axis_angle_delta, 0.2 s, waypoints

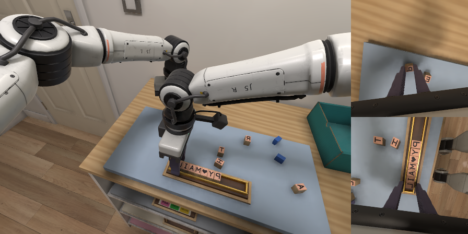R 401 70 64, 0 0 -100, -100 10 0, 38. L 597 126 50, 0 0 -100, 27 -96 0, 23. Base. Camera 149 19 511, 69 16 -71, 23 -97 0

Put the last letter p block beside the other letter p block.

right position: 0.0 0.0 0.5
left position: 0.0 0.0 0.6; rotation: -0.08 0.71 0.70 0.7; gripper: 1.4
base: 0.0 0.0 0.0
